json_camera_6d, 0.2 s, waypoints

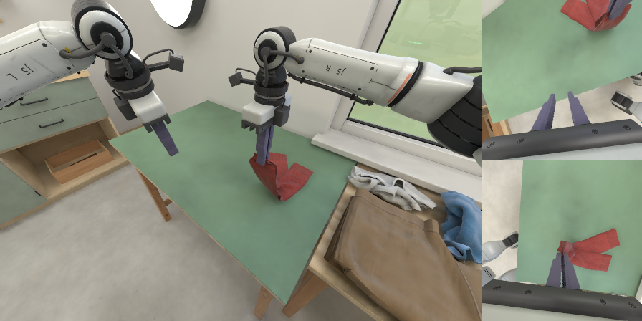R 60 -5 479, 0 75 66, 64 -51 58, 5. L -188 -40 458, 2 55 83, 59 67 -46, 32. Base. Head 0 41. Camera 484, 0 -75 -66
{"right": {"position": [0.060, -0.005, 0.479], "rotation": [-0.770, -0.425, 0.476, 0.638, -0.508, 0.578], "gripper": 0.005}, "left": {"position": [-0.188, -0.040, 0.458], "rotation": [0.810, -0.495, 0.313, 0.586, 0.669, -0.458], "gripper": 0.032}, "base": [0.000, 0.000, 0.000], "head": [0.001, 0.720]}

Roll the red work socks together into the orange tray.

{"right": {"position": [0.066, -0.024, 0.467], "rotation": [-0.837, -0.363, 0.409, 0.547, -0.562, 0.621], "gripper": 0.000}, "left": {"position": [-0.188, -0.040, 0.458], "rotation": [0.810, -0.495, 0.313, 0.585, 0.669, -0.458], "gripper": 0.032}, "base": [0.000, 0.000, 0.000], "head": [0.001, 0.720]}
